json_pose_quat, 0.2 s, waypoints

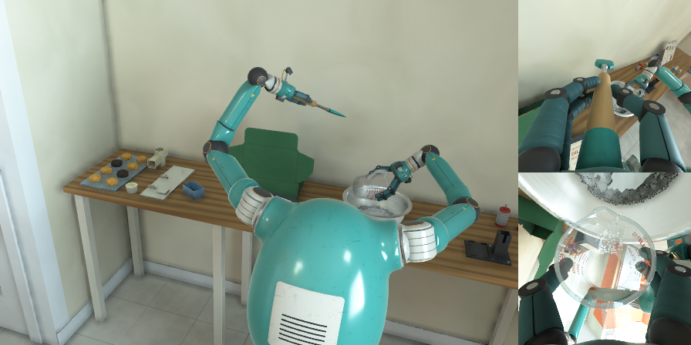R 554 -83 196, -25 75 -61, -80 -51 -31, 94, tips 0 -56 146, 12 57 147, -12 54 147. L 548 214 503, 65 -61 -46, -59 -78 22, 11, tips 0 15 145, 12 -14 146, -12 -13 146. Base. Camera -1079 -153 1027, 85 28 -45, 33 -94 3
{"right": {"position": [0.554, -0.083, 0.196], "rotation": [0.324, -0.817, 0.373, 0.298], "gripper": 0.094, "thumb": [0.000, -0.056, 0.146], "index": [0.012, 0.057, 0.147], "middle": [-0.012, 0.054, 0.147]}, "left": {"position": [0.548, 0.214, 0.503], "rotation": [0.251, 0.825, -0.217, 0.457], "gripper": 0.011, "thumb": [0.000, 0.015, 0.145], "index": [0.012, -0.014, 0.146], "middle": [-0.012, -0.013, 0.146]}, "base": [0.000, 0.000, 0.000]}

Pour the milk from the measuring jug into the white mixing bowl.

{"right": {"position": [0.549, -0.079, 0.202], "rotation": [0.300, -0.841, 0.361, 0.270], "gripper": 0.079, "thumb": [0.000, -0.020, 0.142], "index": [0.012, 0.028, 0.146], "middle": [-0.012, 0.025, 0.145]}, "left": {"position": [0.547, 0.215, 0.503], "rotation": [0.251, 0.824, -0.217, 0.458], "gripper": 0.000, "thumb": [0.000, -0.016, 0.127], "index": [0.012, 0.016, 0.128], "middle": [-0.012, 0.009, 0.136]}}
